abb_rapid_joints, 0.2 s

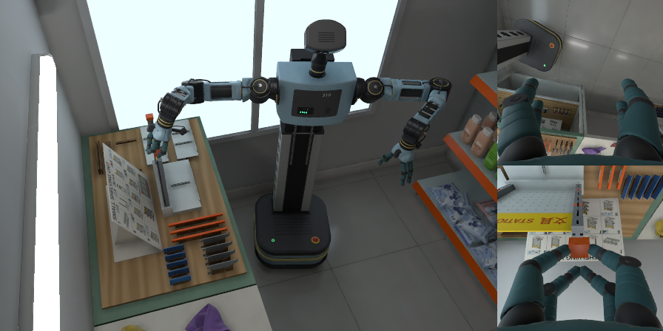R joints 56 89 -27 86 63 -109 -29, 387 -643 403, 11 -39 -91, 96 26 0, 21, tips 18 -20 130, 19 18 130, -19 5 130, -19 -5 130. L joints 51 92 -46 131 98 -86 -111, 358 312 256, 7 -12 -99, 87 49 0, 112, tips 19 66 131, 19 -66 131, -19 -66 131, -19 66 131. Torso joints 777. Base. Camera 1594 -342 1611, -68 3 -73, 2 100 2
T_ROB_R: MoveAbsJ [56.3,89.1,-26.6,86.3,63.2,-109.3,-29.2], vmax, fine, tool0;
T_ROB_R: g_MoveTo 21.2;
T_ROB_R: Set_thumb [18.4,-19.8,130.5];
T_ROB_R: Set_index [18.6,17.7,130.4];
T_ROB_R: Set_middle [-18.6,5.1,130.0];
T_ROB_R: Set_ring [-18.6,-5.3,129.8];
T_ROB_L: MoveAbsJ [51.4,92.4,-45.7,131.5,97.5,-85.8,-110.9], vmax, fine, tool0;
T_ROB_L: g_MoveTo 111.7;
T_ROB_L: Set_thumb [18.8,66.2,131.3];
T_ROB_L: Set_index [18.6,-66.4,131.0];
T_ROB_L: Set_middle [-18.6,-66.1,131.3];
T_ROB_L: Set_ring [-18.6,65.7,131.3];
Set_torso [777.0];
Set_base [0.0,0.0,0.0];

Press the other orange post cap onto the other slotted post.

T_ROB_R: MoveAbsJ [56.1,89.5,-26.8,86.5,63.6,-109.0,-29.0], vmax, fine, tool0;
T_ROB_R: g_MoveTo 6.1;
T_ROB_R: Set_thumb [18.3,-6.9,126.4];
T_ROB_R: Set_index [20.6,-2.3,121.4];
T_ROB_R: Set_middle [-18.6,-12.6,119.8];
T_ROB_R: Set_ring [-18.6,12.1,119.7];
T_ROB_L: MoveAbsJ [51.4,92.4,-45.7,131.5,97.6,-85.8,-110.9], vmax, fine, tool0;
T_ROB_L: Set_thumb [18.7,66.1,131.4];
T_ROB_L: Set_index [18.6,-65.6,131.3];
T_ROB_L: Set_middle [-18.6,-66.0,131.6];
T_ROB_L: Set_ring [-18.6,66.0,131.4];
Set_base [-0.1,-0.2,0.0];
